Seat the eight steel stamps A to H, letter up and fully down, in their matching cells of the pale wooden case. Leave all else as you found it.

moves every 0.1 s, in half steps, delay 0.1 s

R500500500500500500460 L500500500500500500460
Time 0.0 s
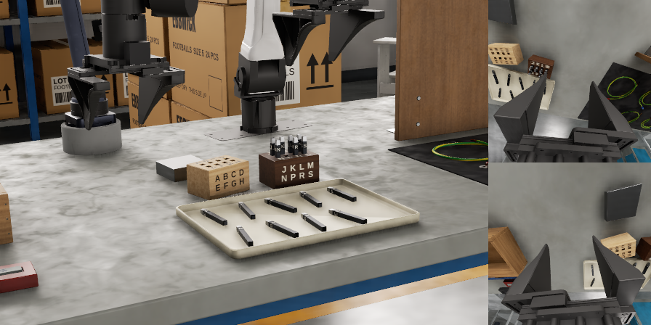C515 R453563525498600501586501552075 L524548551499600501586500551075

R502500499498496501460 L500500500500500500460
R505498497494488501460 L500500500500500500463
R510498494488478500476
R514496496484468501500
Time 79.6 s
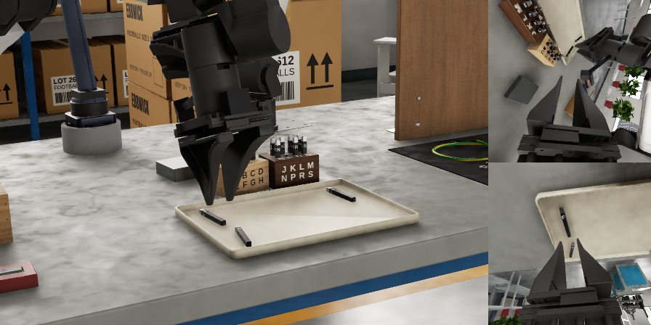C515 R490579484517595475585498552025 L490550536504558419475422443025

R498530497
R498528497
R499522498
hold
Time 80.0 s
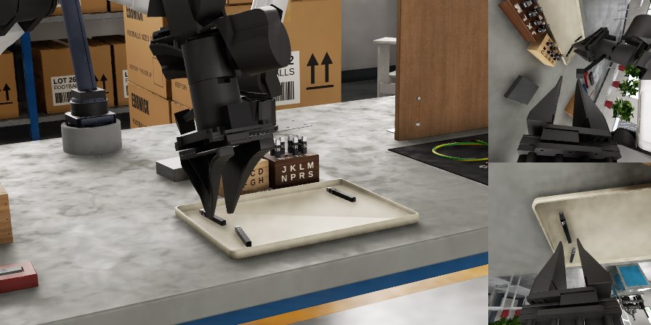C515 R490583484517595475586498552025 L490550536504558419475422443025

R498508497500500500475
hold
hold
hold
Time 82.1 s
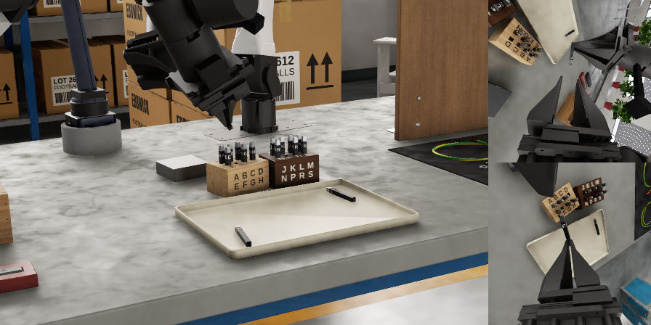C515 R492558504539586531584452525005 L483551519504558419475422443025

L508508486501500502500
L519518477500500504500
L524518466
L522514463499500503500
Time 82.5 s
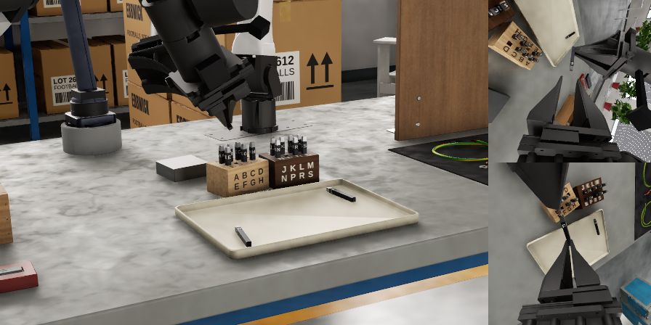C515 R492558504539586531584452525005 L486553517503558419477422443025

L518514468
L511508477
L505502485498500501500
hold
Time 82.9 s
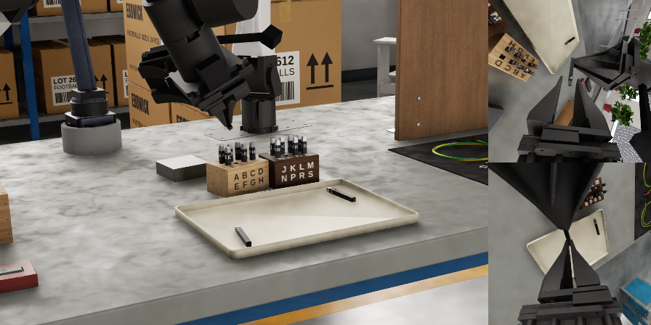C515 R492558504539586531584452525005 L489555512503559419477422442025

hold
L498498497498502501475
hold
hold
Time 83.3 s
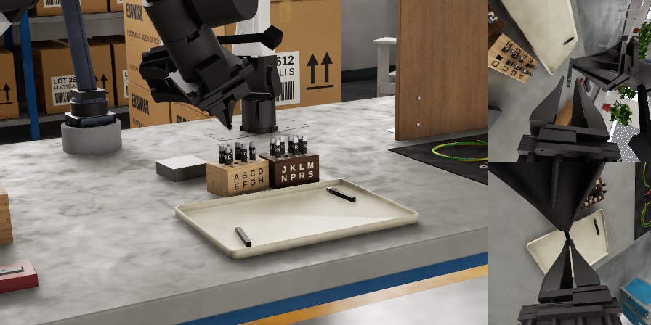C515 R492558504539586531584452525005 L489555511503558419478421443010

hold
R500494500499502498520
hold
R501494497
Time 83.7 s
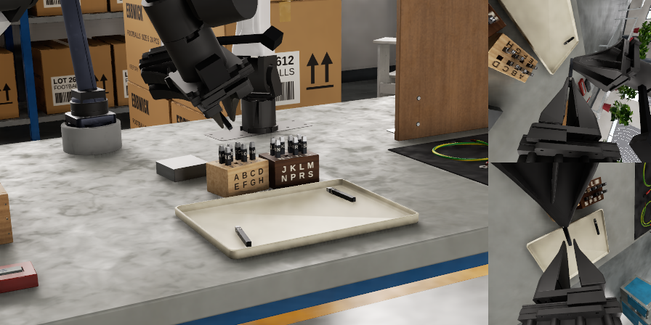C515 R493558504540586531584452525023 L489555511503558419477421443005

hold
R501492494
R502492487500500500500
R500492481
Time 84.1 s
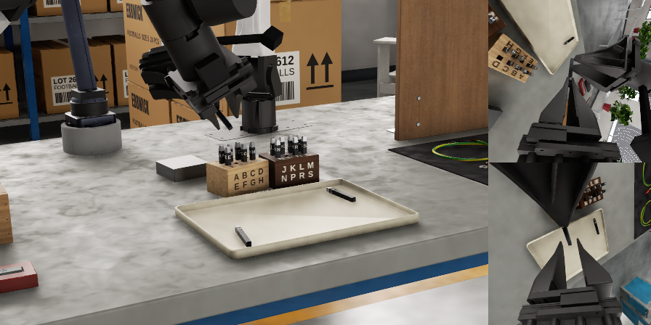C515 R492558504540586531584452525025 L489555511503558419477421443005

R500496477
R500498481
hold
R500502496
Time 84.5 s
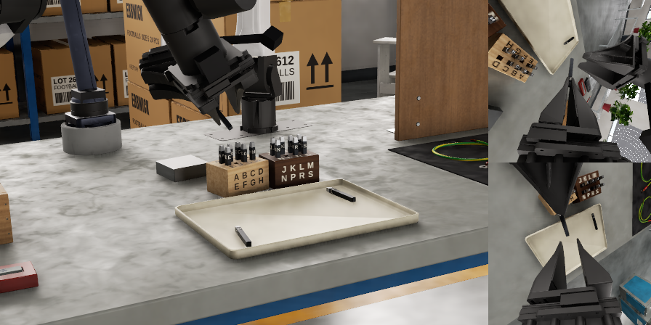C515 R493556500540586530584452525025 L489555511503558419477421443005

hold
hold
R504506491494500501500 L502498499504498507500
R507512481486504504500 L504500502510494513500
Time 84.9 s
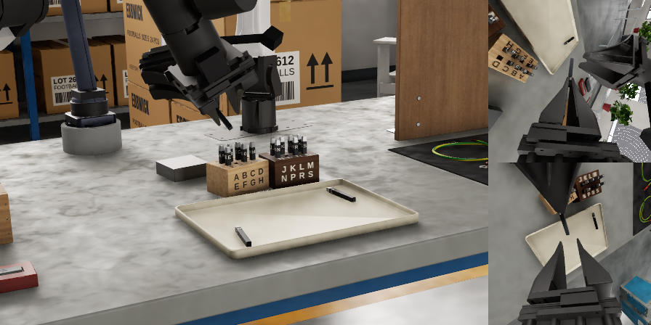C515 R493556500540587530584452525025 L489555511503558419478421443005

R508520460474508507500 L506498506518486522500
R509528445464512510500 L506498506525480529500
R513532433454512512500 L509496506530476538500
R515536429447514514500 L510500508534474540500
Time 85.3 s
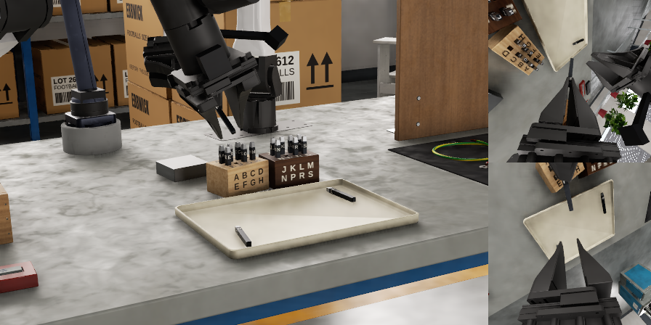C515 R494560491536593510588462528025 L490556512500570428496428430005

R514538428446514515500 L511500510537474541500
R510540428447516517500 L511498510538474542500
R507546428447516517500 L512496511536472543500
R507548432451514516500 L510496513535472542500
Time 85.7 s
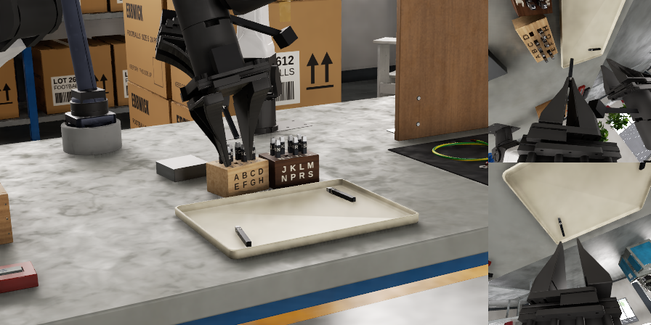C515 R496566477526593472594483529025 L492556514490584447527451417005

R505552440457510515500 L509496511535474542500
R507546451464508510500 L508496509534474540500
R505538471477506505500 L507498507530478533500
R504524488488502500500 L506500506525480529500
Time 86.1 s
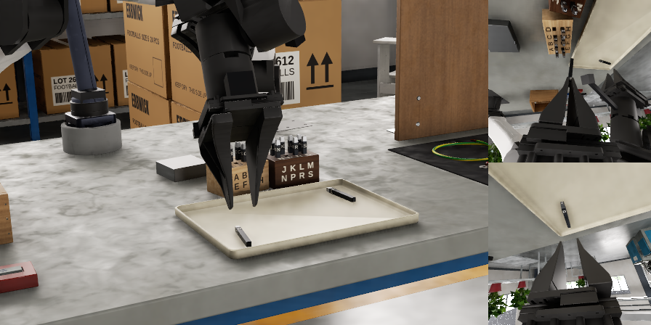C515 R497575466515583447597499525025 L494555517474590464551482416005

R501514497 L505504504520484525500
L505508504516488518500
L502514503510494513500
L501518502506496506500
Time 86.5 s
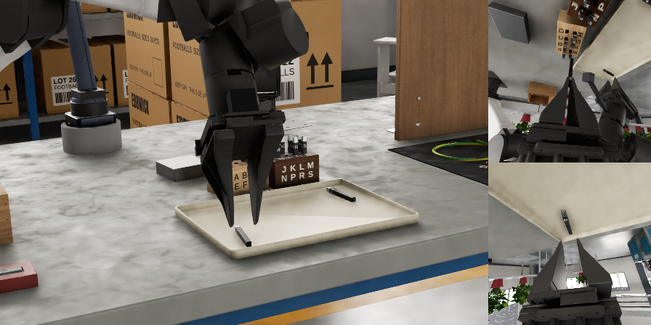C515 R497579465514582445597500525025 L495556518464589473560500420005

L500514500
hold
hold
L500510500499500503500
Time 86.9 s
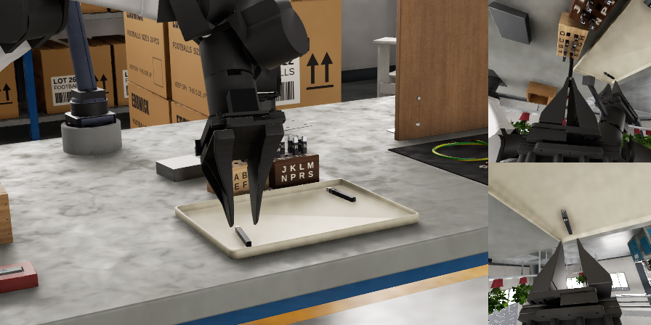C515 R497579465514582445597500525025 L495558518463589474561502421005

L498516501497500502500
L498522501
L501520502498500501500
L502514499
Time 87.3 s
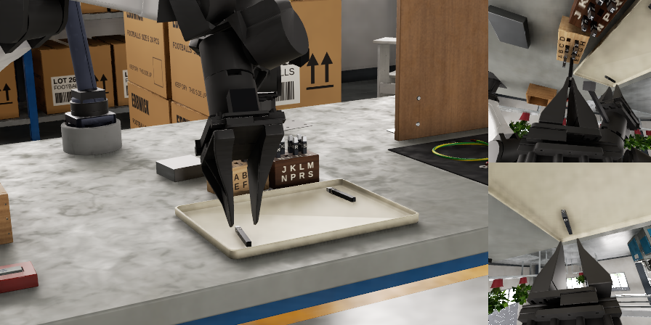C515 R497579465514582445597500525025 L495562518462589473561502421005

L499508498
L499504498
L502500499
hold
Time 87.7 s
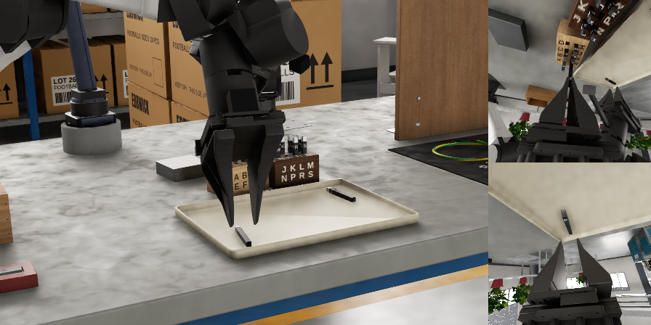C515 R497579465514582445597500525025 L495564518462588473561502421005

hold
L500496500501500497500
L500496500504500495500
hold
L501498497502500496500
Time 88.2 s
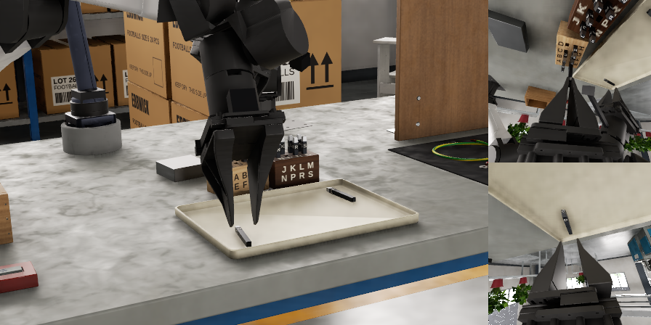C515 R497579465514582445597500525025 L495563519464590475561502421005

hold
hold
L496500498500500500500
L494500499498502501500
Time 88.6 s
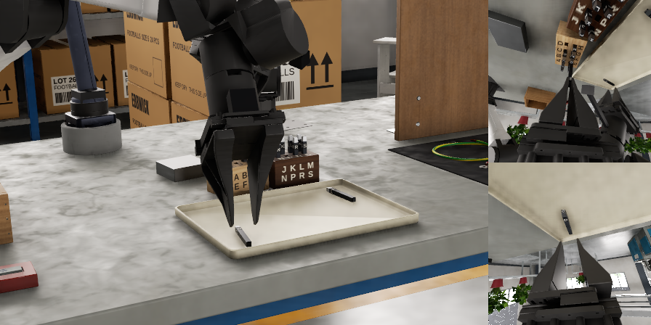C515 R497579465514582445597500525025 L495563518464590475561502421005

L494502499
L494502499
hold
hold
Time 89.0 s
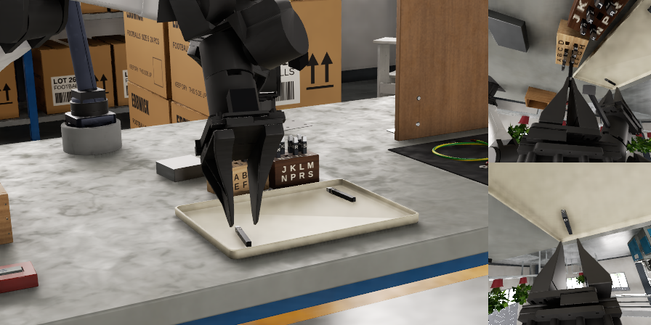C515 R497579465514582445597500525025 L494563518464590475560502420005

L499500498
hold
L497502499
L500510500500500500500
L504520500
L500522500
L500520500
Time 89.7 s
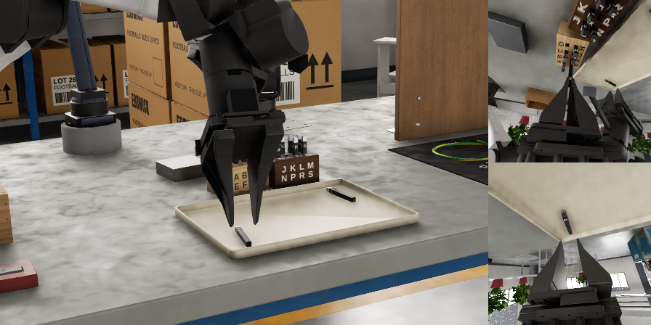C515 R497579465514582445597500525025 L495565518464590475560502420005

L502514499502498499500
hold
hold
L502504499500500500500
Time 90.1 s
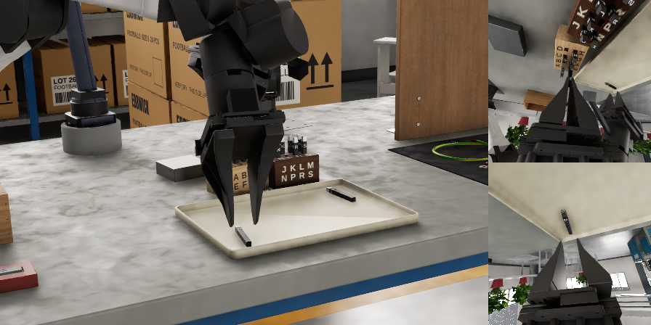C515 R497579465514582445597500525025 L494567518464590475561502420005

hold
hold
R507500500497500495500 L500512500
R510512501 L500522500
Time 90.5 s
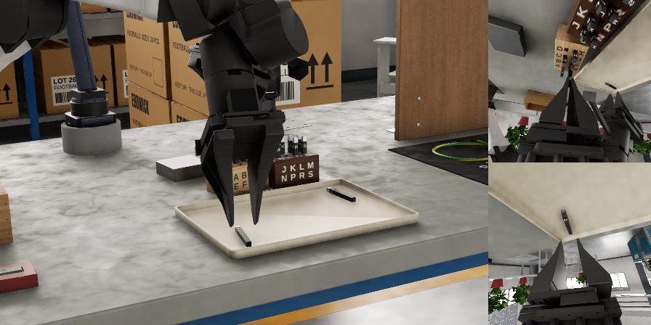C515 R497579465514582445597500525025 L495567518464590475561502421005

R507518500 L503530501
R504512500 L503532501
R504506500 L500526500
L500518500
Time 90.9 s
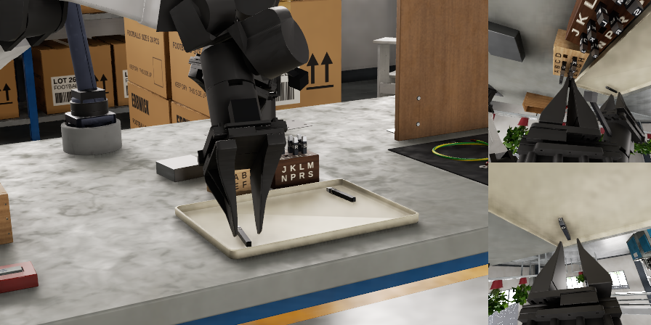C515 R498582465516581444597498525025 L495571519464590475561502421005

hold
R503498501499502498475 L503506501502500499510
L503506501502500499508
hold
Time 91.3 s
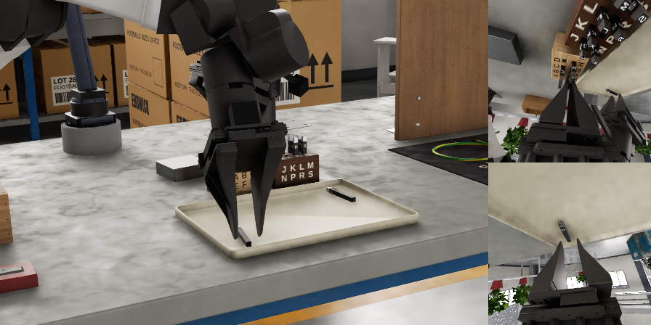C515 R498583465516581444597498524020 L494573518464590475560502420013

hold
L500502500
L500484500500500500500
L502460496497500499500
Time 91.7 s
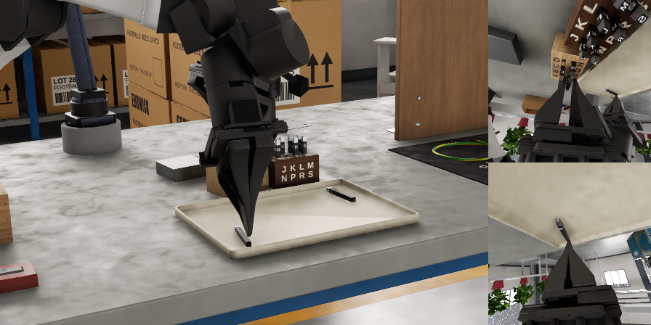C515 R499582465516581444597497524000 L494573518464590475560502420013

L502446499491504494500
L507440503484510486500
L508450509478516476500
R499500503 L506464510471522468527
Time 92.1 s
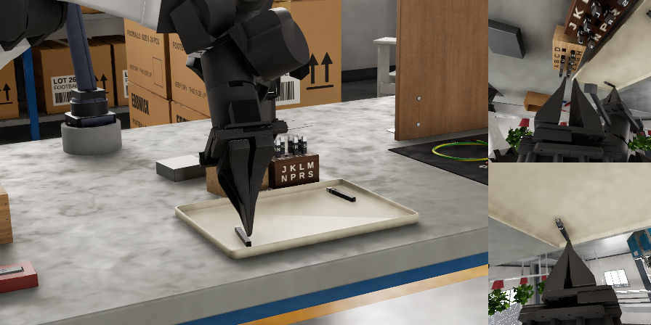C515 R499582465516581444597497524000 L495565519467590472558496419013

R499484506502498499500 L503478512468524463500
R498466513506498499500 L498484508466524460500
R494448539517494494500 L490482504465526458500
R489436561532492487500 L486480500465526458500
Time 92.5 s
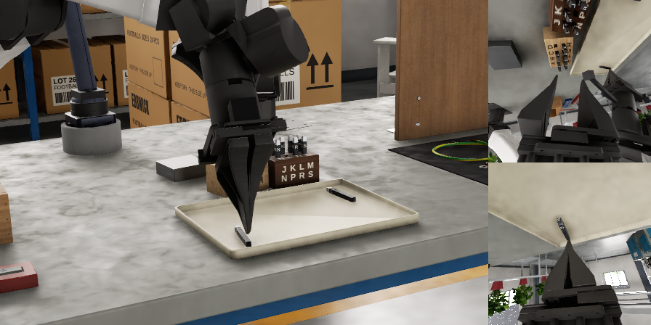C515 R498581466516582445597497524000 L496560520483589457541467415040

R486436584545486482500 L482478497464526461500
R485440594551484480500 L479478497464526461500
R482444600554484481500 L475478494463526459500
R480444601555486482500 L473478491466526460500
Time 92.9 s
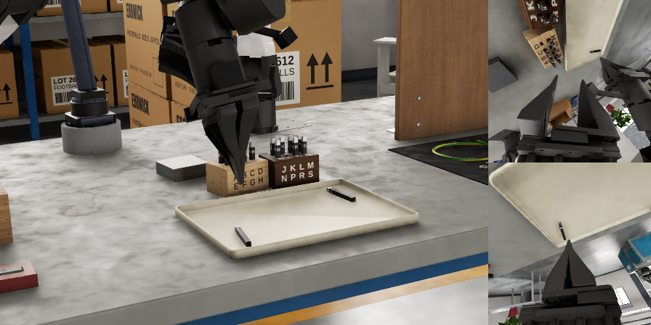C515 R496570481529591471593480529000 L492556520496579439514440421040

R480446597552486482500 L474480492467524462500
R482450589546488483500 L477480493470522467500
R486462565535492488500 L483486496477516474500
R491472539523496491500 L489488497485510483500
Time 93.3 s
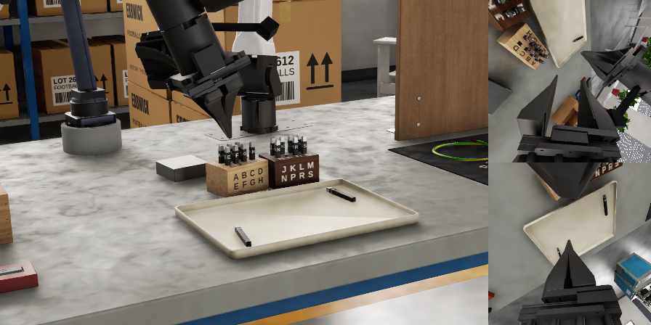C515 R493560500541591507587459528000 L487553518503564423484424437040

R494484520511498495500 L494494499492506491500
R496490509505498497500
hold
hold
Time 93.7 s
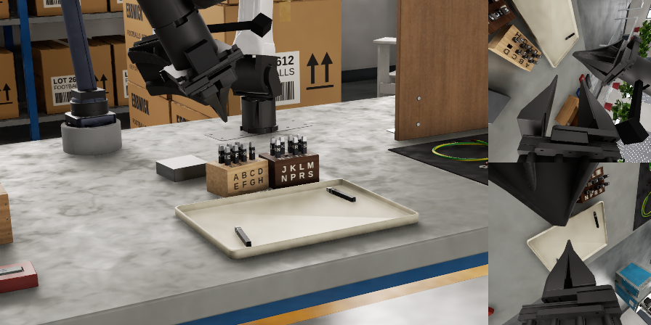C515 R492557505544588517585453525000 L485552518504558419475422443040

R498502485494502501525
R497512464484504505500
R498520433469508510500
R502528412457512515500
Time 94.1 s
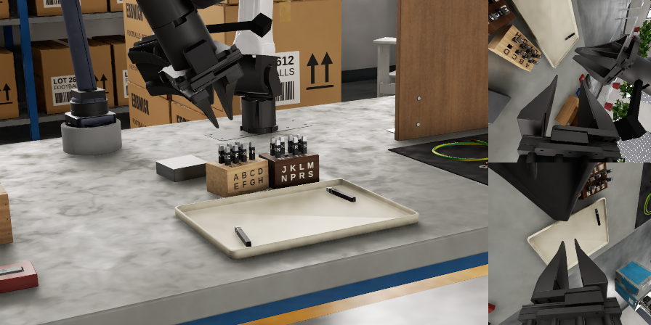C515 R491558502543589513586455526025 L485552518504558419475422443040

R506536400449514517500
R510540398447514521500
R518538397444516520500
R530536404444516520500
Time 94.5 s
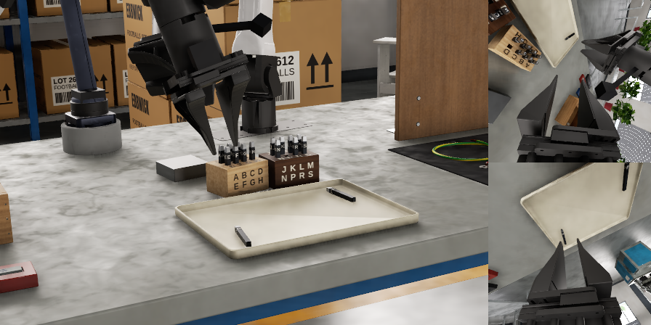C515 R492564484533592480592474530025 L485552518504558419475422443040

R531540424452514518500
R527544441462510514500
R511546465477506512500
R504542483
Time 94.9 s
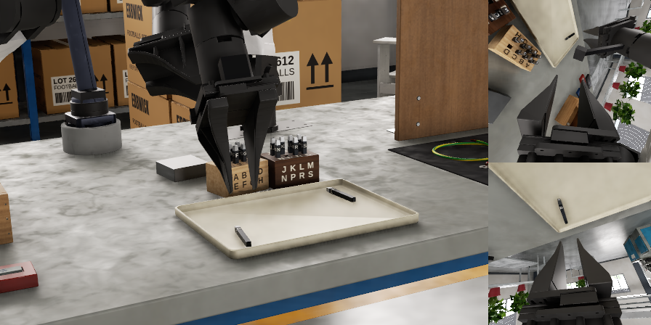C515 R498571468518583448597495525025 L485552518504558419475422443040

R501528494
hold
hold
hold
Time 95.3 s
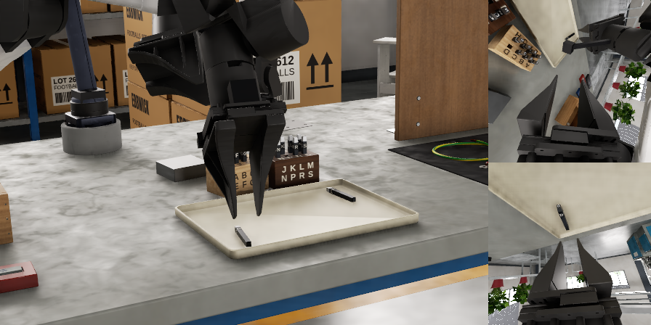C515 R498577465515581444597498524025 L485552518504558419475422443040

R502506499
R501512497499500498500
R502528499499498498500
R499542503
R499536503
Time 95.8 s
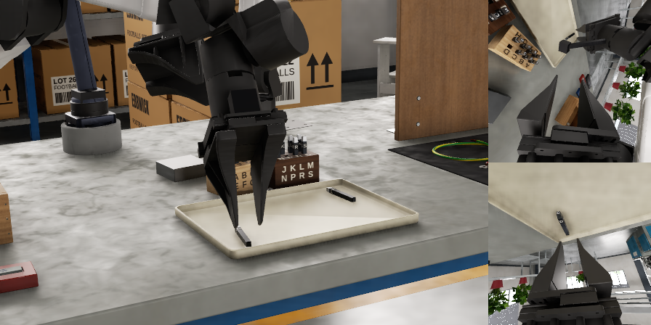C515 R498581465516581444597498525025 L485552518504558419475422443040

R501518497500500500500
R502508496
hold
hold
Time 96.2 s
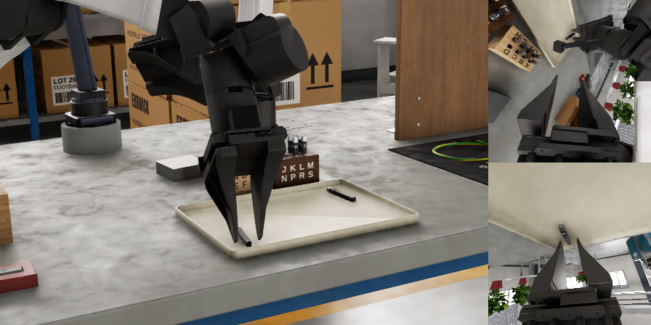C515 R498584465516581444597498524025 L485552518504558419475422443040

hold
R500508500500500500475
hold
R497508499501500502500
hold
R499492498502500499500
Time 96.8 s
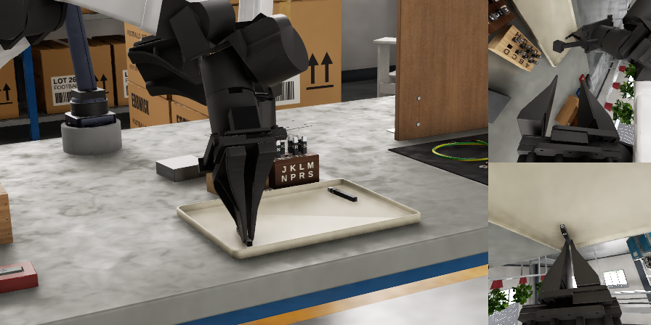C515 R498584465516581443597498525005 L485552518504558419475422443040

R502466499502500496500
R493446516510496494500
R475434536524492490500
R464432560540488485500
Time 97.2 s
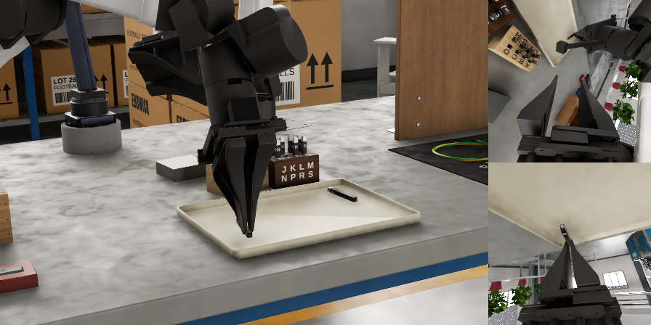C515 R498580466517582446597496525005 L485552518504558419475422443040

R467434584549488481500
R479440603553486479500
R490444612556484480500
R496450611554484481500
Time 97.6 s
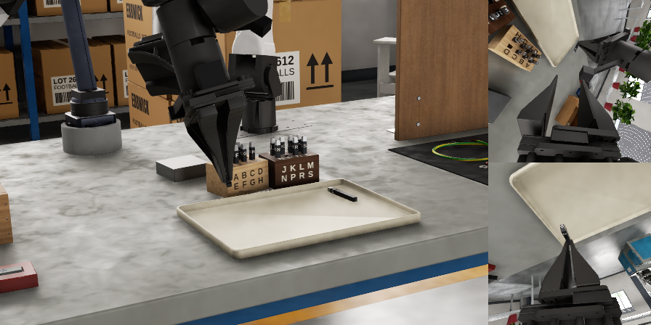C515 R492569481531592475593477529005 L485552518504558419475422443040

R499452609551486483500
R497460586541490486500
R498466562529492489500
R500476538516494492500
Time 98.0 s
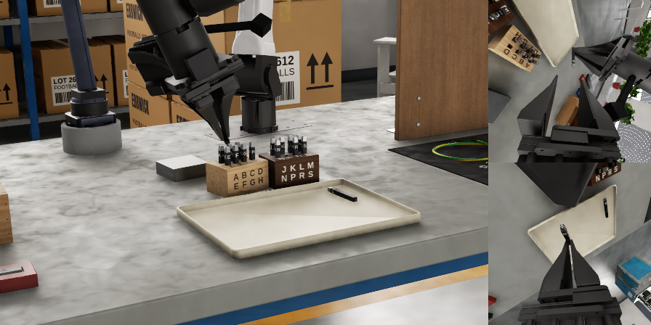C515 R492561501542590510586457527005 L485552518504558419475422443040

hold
hold
hold
L504504491501502502500
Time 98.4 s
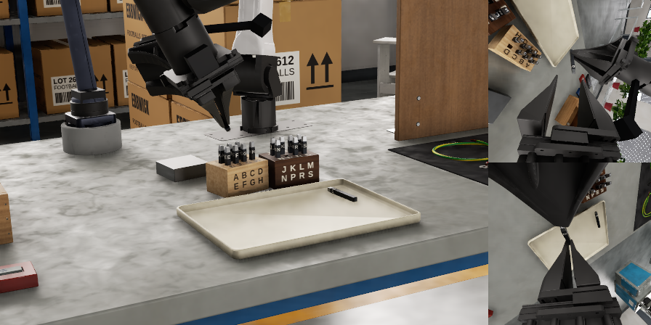C515 R492559505544588517584453526005 L485552518504558419475422443040

L508510479502504503500
L510516470502504503500
L512516469
L509510476
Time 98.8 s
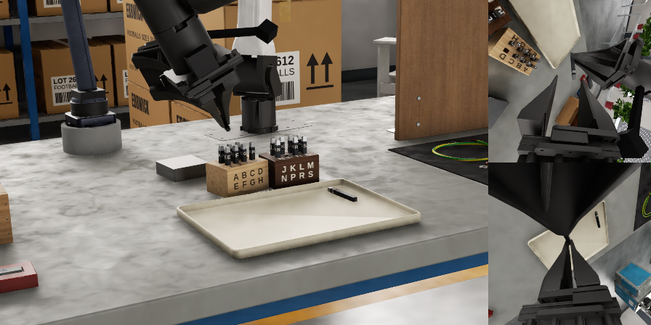C515 R492559505544588517584453526005 L487554514501560420475423442040

L506504482
hold
hold
hold
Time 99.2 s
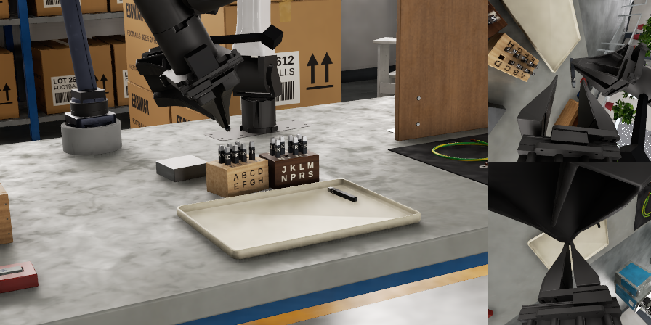C515 R492559505544588517584453526005 L488556512501560420476422442040

L500498496498502501460
hold
L498500497
hold
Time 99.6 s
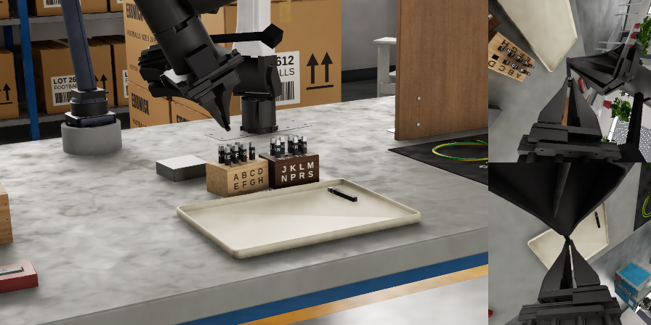C515 R492559505544588517584453526005 L488555511500558419476421443006

hold
hold
R500492507502500499520
hold
hold
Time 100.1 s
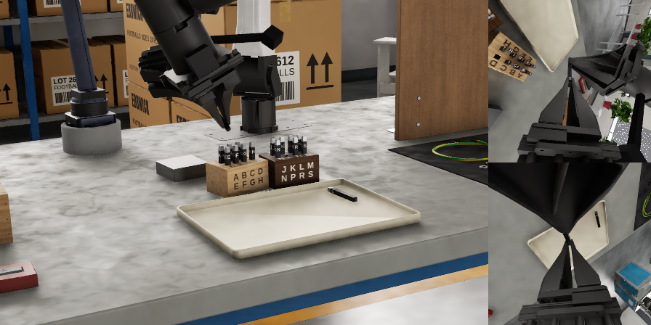C515 R492559505544588516584453526016 L488555511500559419476421443005

hold
R499492498
R500494486
R505492481
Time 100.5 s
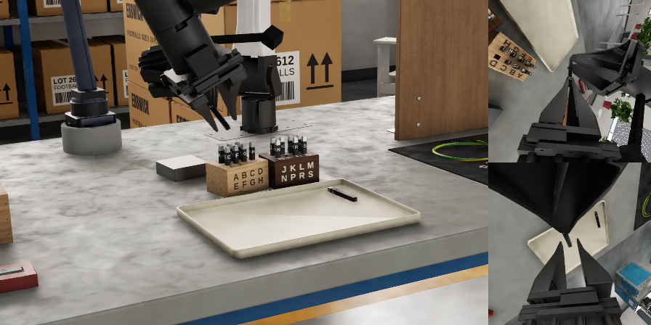C515 R492559504544588517584453526025 L488555511500559419476421443005

R504494476
R501498483501500502500
hold
R500504496
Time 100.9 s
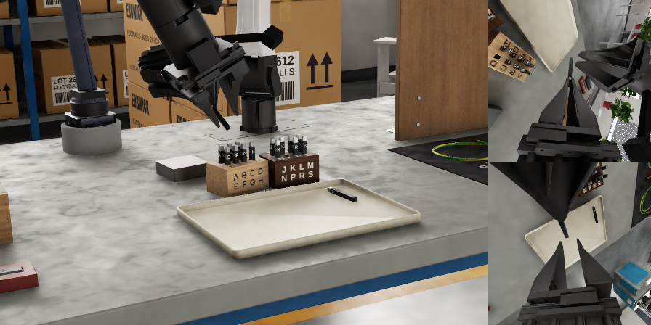C515 R493557501545588516584452526025 L488555511500559419476421443005

R499504498
hold
L501502502504498502500
L503500505507496507500
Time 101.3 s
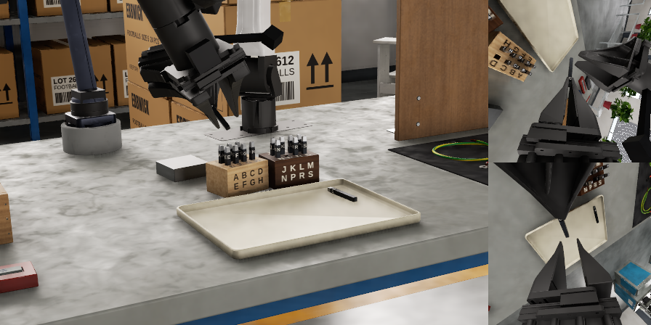C515 R493557501544588517584453526025 L488555511500559419476421443005

R493500497 L507498507512490516500
R484494493499500498500 L510496513520484525500
R462490488499500498540 L514494515527478533500
R436486481499500498540 L516492518531474539500
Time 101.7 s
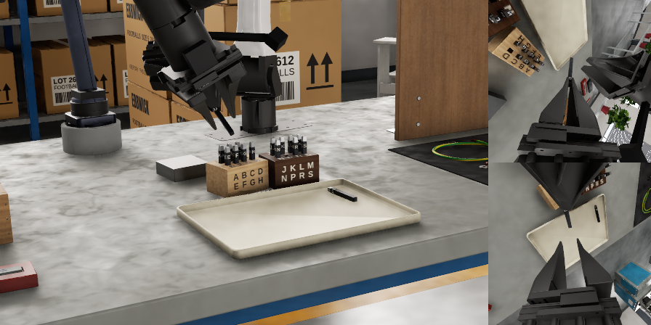C515 R491557500545588516584453526025 L490556513499568427491427432005

R421484476499500498540 L518494522534472540500
R417482476501498497522 L517496524535472542500
R427486481 L517498524535472542500
R447490486 L516498523535472542500
